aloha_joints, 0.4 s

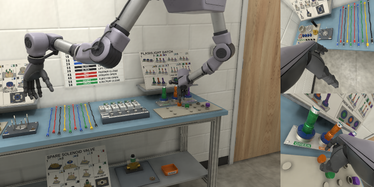R joints -20 6 75 -40 -44 90, 279 -400 911, 0 0 -100, 50 -87 0, 32, tips 15 14 125, 23 79 126, 5 43 74, -11 40 66, -27 38 59. L joints 17 27 85 26 -87 3, 492 451 1140, -37 -5 -93, -93 -7 37, 96, tips 15 12 123, 26 -105 124, 5 -106 125, -16 -106 122, -40 -102 103. Torso joints 780. Base. Camera -441 945 1402, 60 -75 -28, -79 -61 -3
[0.305, 0.469, 1.477, 0.462, -1.524, 0.045, 1.00, 0.015, 0.012, 0.123, 0.026, -0.105, 0.124, 0.005, -0.106, 0.125, -0.016, -0.106, 0.122, -0.040, -0.102, 0.103, -0.343, 0.112, 1.300, -0.700, -0.766, 1.576, 0.34, 0.015, 0.014, 0.125, 0.023, 0.079, 0.126, 0.005, 0.043, 0.074, -0.011, 0.040, 0.066, -0.027, 0.038, 0.059, 0.780, 0.000, 0.000, 0.000]

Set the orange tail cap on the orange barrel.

[0.305, 0.469, 1.478, 0.462, -1.524, 0.045, 1.00, 0.015, 0.012, 0.123, 0.026, -0.105, 0.124, 0.005, -0.106, 0.125, -0.016, -0.106, 0.122, -0.040, -0.102, 0.103, -0.326, 0.112, 1.243, -0.725, -0.735, 1.611, 0.26, 0.015, 0.019, 0.125, 0.023, 0.074, 0.126, 0.005, 0.043, 0.074, -0.011, 0.040, 0.066, -0.027, 0.038, 0.059, 0.780, 0.000, 0.000, 0.000]
